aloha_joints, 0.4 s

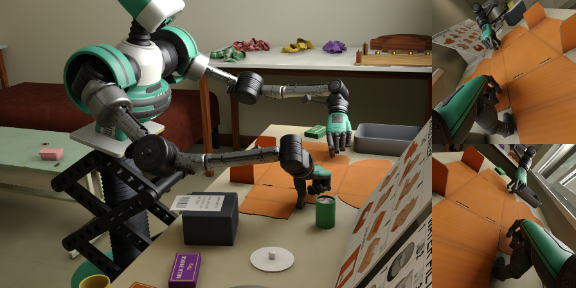R joints 67 21 -26 56 75 -84 -70, 652 -158 740, 3 12 -99, 18 98 12, 30, tips 16 16 107, 16 79 107, 6 43 75, -10 40 66, -21 39 60. L joints 70 26 -37 56 85 -80 -69, 651 160 740, 2 -12 -99, -18 98 -12, 30, tips 15 -16 107, 16 -79 107, 6 -43 75, -10 -40 66, -21 -39 60. Torso joints 138. Base. Camera 911 -1264 1311, -39 85 -34, 92 40 -6
[1.217, 0.459, -0.645, 0.980, 1.489, -1.394, -1.212, 0.31, 0.015, -0.016, 0.107, 0.016, -0.079, 0.107, 0.006, -0.043, 0.075, -0.010, -0.040, 0.066, -0.021, -0.039, 0.060, 1.163, 0.375, -0.459, 0.982, 1.315, -1.473, -1.220, 0.32, 0.016, 0.016, 0.107, 0.016, 0.079, 0.107, 0.006, 0.043, 0.075, -0.010, 0.040, 0.066, -0.021, 0.039, 0.060, 0.138, 0.000, 0.000, 0.000]

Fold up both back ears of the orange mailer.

[1.220, 0.447, -0.647, 0.975, 1.486, -1.391, -1.205, 0.32, 0.016, -0.015, 0.107, 0.016, -0.079, 0.107, 0.006, -0.044, 0.074, -0.010, -0.040, 0.067, -0.021, -0.039, 0.060, 1.167, 0.358, -0.464, 0.975, 1.310, -1.465, -1.213, 0.32, 0.016, 0.015, 0.107, 0.016, 0.079, 0.107, 0.006, 0.043, 0.074, -0.010, 0.040, 0.066, -0.020, 0.039, 0.060, 0.137, 0.000, 0.000, 0.000]
